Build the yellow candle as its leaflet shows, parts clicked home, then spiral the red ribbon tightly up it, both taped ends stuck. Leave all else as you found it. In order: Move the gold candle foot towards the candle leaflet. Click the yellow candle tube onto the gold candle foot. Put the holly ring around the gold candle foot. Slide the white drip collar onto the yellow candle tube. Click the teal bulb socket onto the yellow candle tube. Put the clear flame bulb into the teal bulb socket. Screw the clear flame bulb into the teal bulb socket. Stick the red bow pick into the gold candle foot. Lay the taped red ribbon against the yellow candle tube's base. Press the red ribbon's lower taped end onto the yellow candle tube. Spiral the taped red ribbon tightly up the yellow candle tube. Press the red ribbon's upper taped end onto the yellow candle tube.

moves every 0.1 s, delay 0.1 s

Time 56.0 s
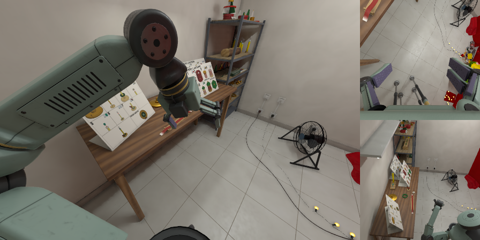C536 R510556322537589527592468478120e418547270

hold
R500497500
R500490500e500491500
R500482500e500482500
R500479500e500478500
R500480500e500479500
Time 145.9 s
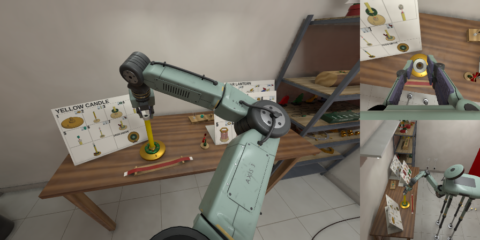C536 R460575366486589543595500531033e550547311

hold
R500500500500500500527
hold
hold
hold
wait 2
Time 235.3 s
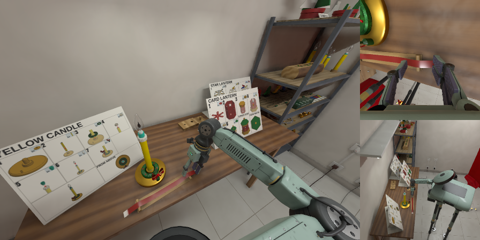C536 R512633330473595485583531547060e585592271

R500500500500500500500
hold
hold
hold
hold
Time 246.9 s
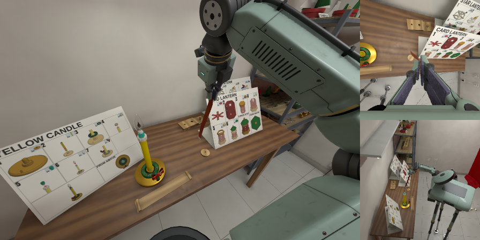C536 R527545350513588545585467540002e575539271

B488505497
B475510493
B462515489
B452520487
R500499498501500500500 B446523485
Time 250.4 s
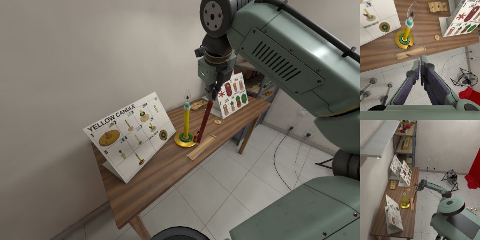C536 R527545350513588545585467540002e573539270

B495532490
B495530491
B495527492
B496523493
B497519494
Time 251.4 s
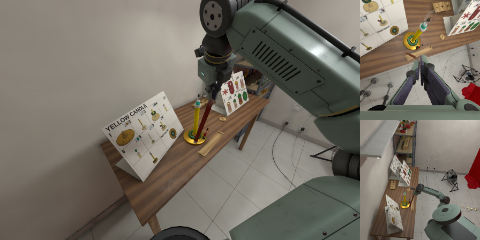C536 R527545350513588545585467540002e575539271

hold
hold
hold
hold
hold
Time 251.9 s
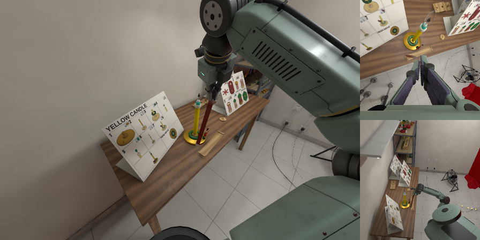C536 R527545350513588545585467540002e575539270

hold
hold
hold
hold
hold
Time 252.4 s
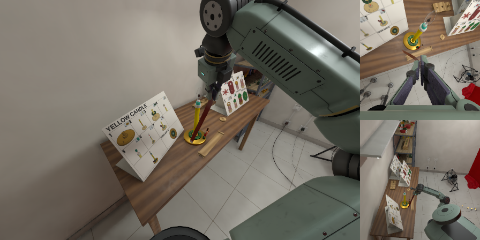C536 R527545350513588545585467540002e575539270

hold
hold
hold
hold
hold
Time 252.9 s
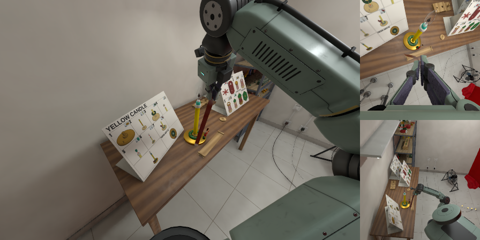C536 R527545350513588545585467540002e575539270

hold
hold
hold
hold
hold
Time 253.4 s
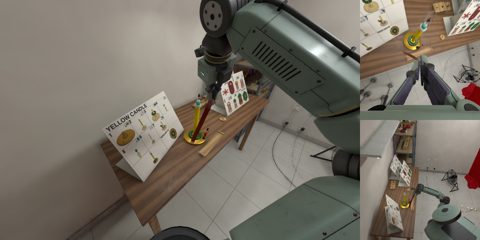C536 R527545350513588545585467540002e575539270

hold
hold
hold
hold
hold
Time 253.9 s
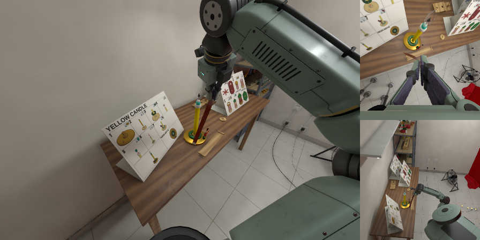C536 R527545350513588545585467540002e575539270

hold
hold
hold
hold
hold
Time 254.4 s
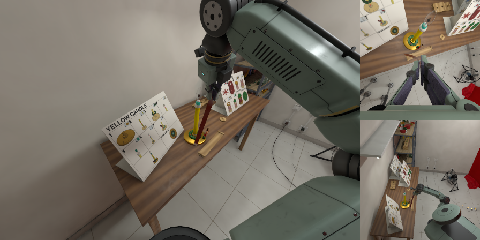C536 R527545350513588545585467540002e575539270

hold
hold
hold
hold
hold
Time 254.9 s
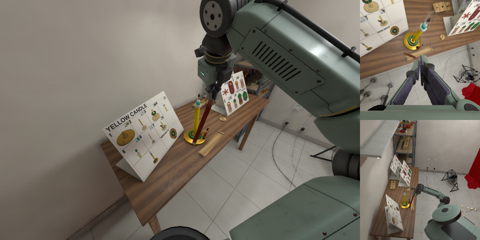C536 R527545350513588545585467540002e575539270

hold
hold
hold
hold
hold
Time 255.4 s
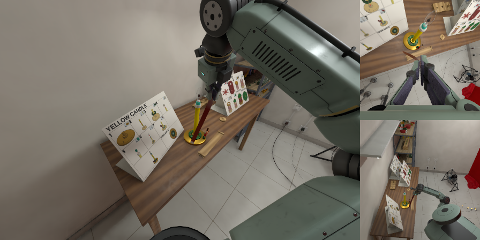C536 R527545350513588545585467540002e575539270

R493501495498497500500
R484503490496494500500
R474505485494490499500
R466506480492488499500e493495511
R464506478491487499500e492493511
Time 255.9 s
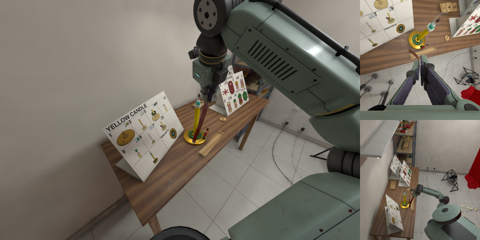C536 R519546346509591541580469552002e573539274

R463506477491486500500e491494514
R464506478491486500500e490496516
R465506478491486500500e489496517
R466507479491487500500e488495517
R469509481492488500500e489496516
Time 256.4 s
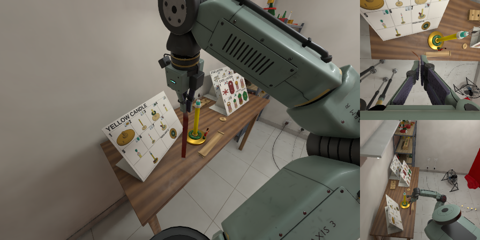C536 R499549333501596527564479574002e568535282

R480514489495492500500e495502511
R492518498e502508506
R501522506501500501500e507512502
R504524512503501501500e509514500
R506524516505503501500e509515499
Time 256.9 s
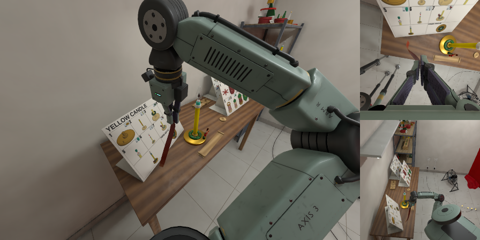C536 R493559331499597522557482580002e568540285

R507524518506504501500e510515497
R508526520508505501500e511516495
R509528522511506501500e511517494
R509528524513507501500e512517493
R510529526514508501500e512517492
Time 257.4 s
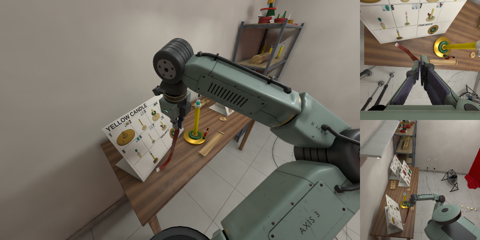C536 R497573342500593536564472572002e574548283

R510530527515508502500e511519492
R510530527515508502500e510519493
R509526524516509502500e508516494
R507524521517510502500e506512495
R506519516515508502500e504512497
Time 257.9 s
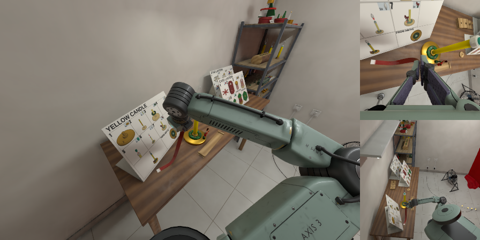C536 R502589356505580560575457551002e579557280

R505515514513507501500e503510500
R504513513513508501500
R503513512513508501500
R504514512514508502500
R505513512514508502500
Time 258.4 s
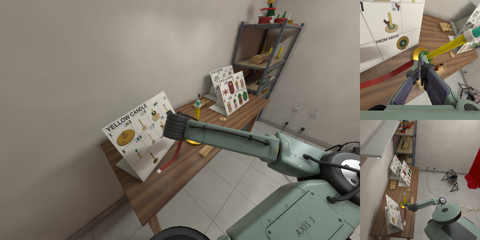C536 R504597363514563576582449528002e579562282

R504514512514508502500
R503513512514508501500
R503513512514508501500
R504513511514508501500
R504514511514509502500
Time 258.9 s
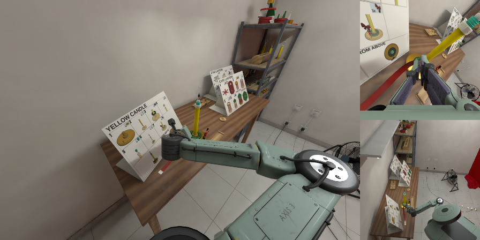C536 R506604370524542587585448502002e577570290

R504514512514509502500
R504514512514508501500
R504513512513507501500
R503513511511506501500
R503514511510506501500
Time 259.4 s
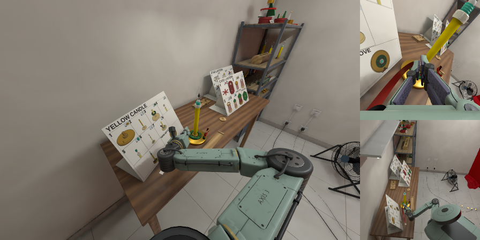C536 R509612376536520591585453476002e571581299

R503514511509506501500
R504514512508505501500
R504514512508505501500
R504514511508505501500
R502511509506503501500
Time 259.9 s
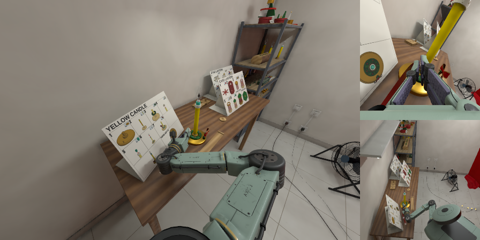C536 R510620383545506589583460461002e565590306

R502507506504502500500
R501504503502501500500
R500502501501501500500
hold
R500500501
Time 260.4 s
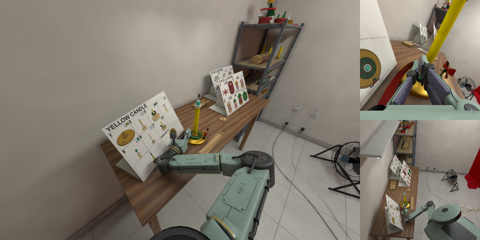C536 R511623385548501588582463456002e564592307

hold
hold
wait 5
R503500504
R506500508500501501500
R507500510
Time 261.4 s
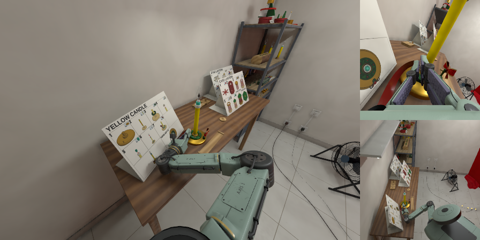C536 R512622386548501587581463456002e564592307

R506501510
R504500506
hold
R500500500
hold
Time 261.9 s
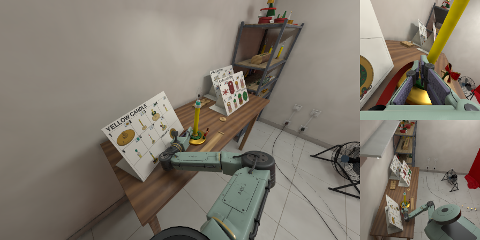C536 R514623390549502587581463455002e564592307

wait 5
R502499499
R505498498499501500500
R508497497
R509496496500500499500
R509495495
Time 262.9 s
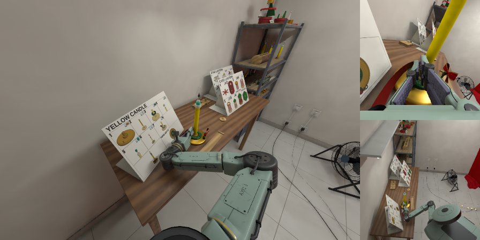C536 R516622389549502587581463455002e566590305

R510495495500500500500
R510496495
R510496495
R509496496
R507497497
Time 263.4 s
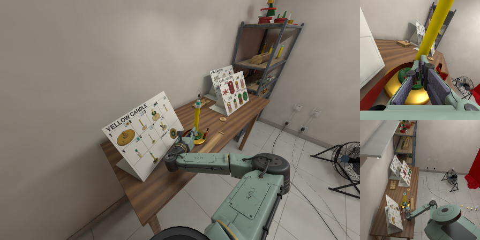C536 R521619386549502587581462455002e571588300

R503498499
hold
R500500500
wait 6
R501500501
R501500502
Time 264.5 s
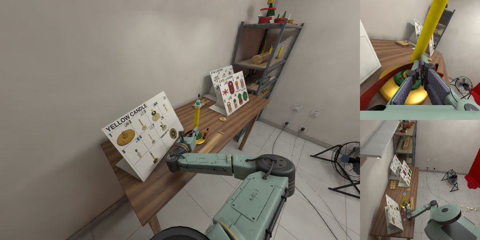C536 R523619385549502587581462455002e571587299

hold
hold
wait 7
R501500501
hold
hold
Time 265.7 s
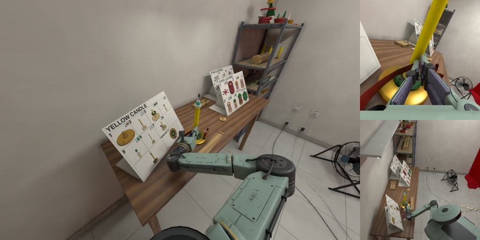C536 R523619386549502587581462455002e571587299

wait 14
R500500501
hold
hold
hold
hold
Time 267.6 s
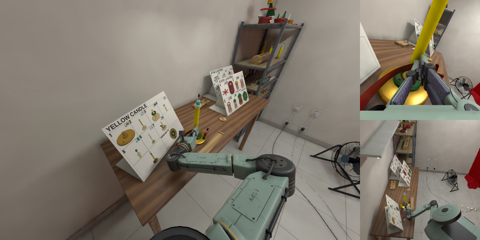C536 R523619386549502587581462455002e571587299

hold
hold
hold
hold
hold
R501500501
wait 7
R500500501500500500518
hold
hold
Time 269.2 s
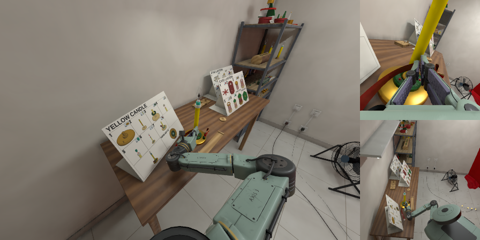C536 R523619386549502587581462455005e571587299

R500500501
hold
hold
hold
hold
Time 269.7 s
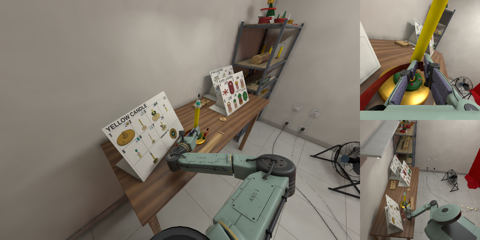C536 R523619386549502587581462455019e571587299

hold
R500500500
hold
R501500501
hold
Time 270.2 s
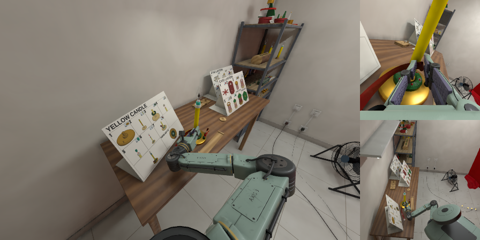C536 R523619386549502587581462455019e571587299

hold
hold
hold
hold
hold
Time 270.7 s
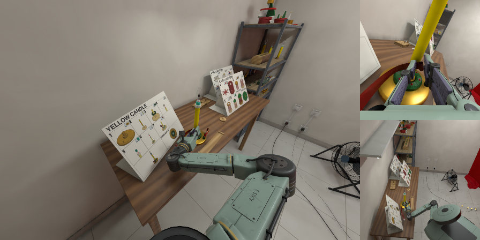C536 R523619386549502587581462455019e571587299

R500501502
R499501502
R498500502
R498500502
R498500503
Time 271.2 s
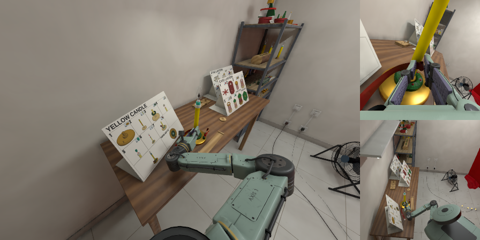C536 R522619386549502587581462455019e571587300

hold
R499500502
R499500502
R499500502
R499500502
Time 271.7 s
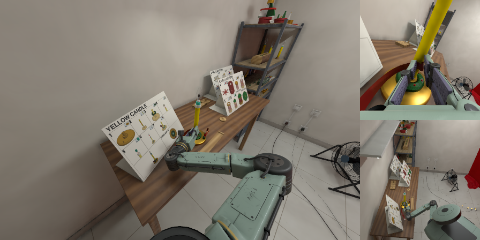C536 R521619387549502587581462455019e570588301

R499500502
hold
R499500502
R499500503
R499500503
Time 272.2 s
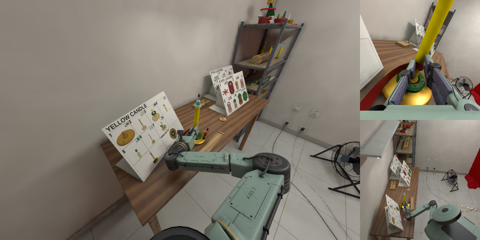C536 R521619387550502587581462455020e569588301

R498500503
hold
hold
R499500502
hold
R498500502
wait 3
R499500501500500500530
